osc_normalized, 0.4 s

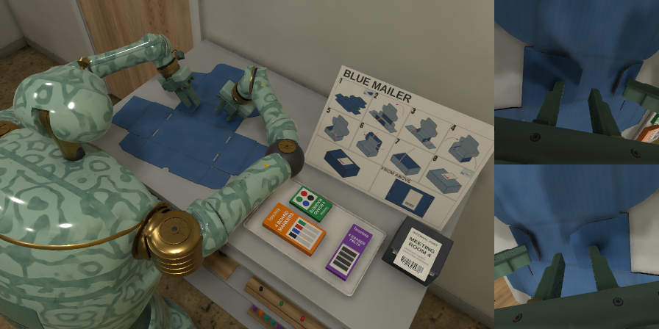R 653 -33 813, -2 51 -86, 4 -86 -51, 34. L 646 83 813, 3 -51 -86, 4 -86 51, 34. Base. Camera -92 -504 1701, 54 28 -80, 48 -88 2

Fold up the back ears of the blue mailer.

[-0.047, -0.144, 0.335, -0.262, -0.001, 0.000, 0.44, -0.062, 0.144, 0.329, 0.284, 0.016, -0.001, 0.43, 0.000, 0.000, 0.000]
